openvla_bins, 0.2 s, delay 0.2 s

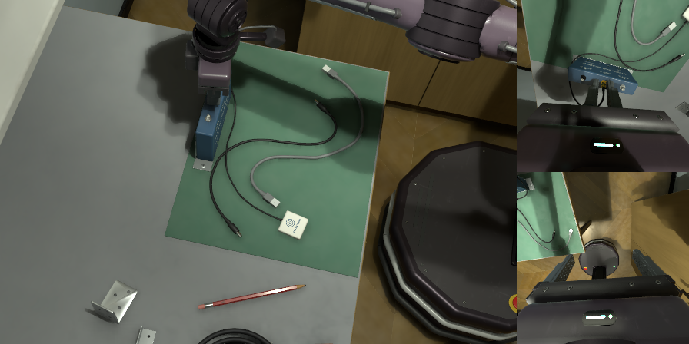R 189 -433 1126, -6 46 88, 26 -85 46, 110. L -72 -131 1129, -8 46 88, -3 88 -47, 15. Camera 1834, 6 -46 -88

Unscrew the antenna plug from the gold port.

128 128 128 128 128 128 255 129 128 128 124 156 181 34
